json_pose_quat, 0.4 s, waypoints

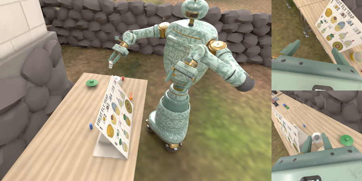R 613 -188 1100, 81 14 -57, 17 -99 0, 34. L 500 289 1138, 67 3 -74, 5 -100 1, 110. Base. Camera 1106 699 1631, -50 -61 -62, -80 60 5
{"right": {"position": [0.613, -0.188, 1.100], "rotation": [0.038, -0.883, -0.075, -0.462], "gripper": 0.034}, "left": {"position": [0.500, 0.289, 1.138], "rotation": [0.005, -0.932, -0.027, -0.362], "gripper": 0.110}, "base": [0.000, 0.000, 0.000]}

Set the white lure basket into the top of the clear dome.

{"right": {"position": [0.532, -0.195, 1.016], "rotation": [0.031, -0.944, -0.078, -0.319], "gripper": 0.031}, "left": {"position": [0.499, 0.289, 1.139], "rotation": [0.005, -0.931, -0.027, -0.363]}}
